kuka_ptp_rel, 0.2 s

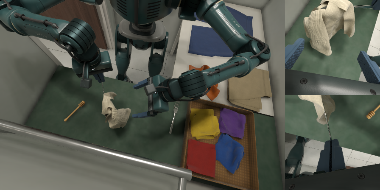R joints 94 30 -79 103 96 -101 49, 427 -89 1075, 0 0 -100, 43 -90 0, 1. L joints 81 45 -72 101 105 -62 -28, 490 63 1076, 11 -69 -72, -99 -17 0, 101. Torso joints 422. Base. Camera 638 89 1530, -36 -2 -93, -17 99 5

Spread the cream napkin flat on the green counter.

R: PTP_REL {A1 0.23, A2 -0.06, A3 0.19, A4 0.07, A5 0.35, A6 -0.27, A7 2.04}
R: GRIP(0.0)
L: PTP_REL {A1 0.06, A2 -0.38, A3 -0.08, A4 0.59, A5 -0.80, A6 0.73, A7 1.64}
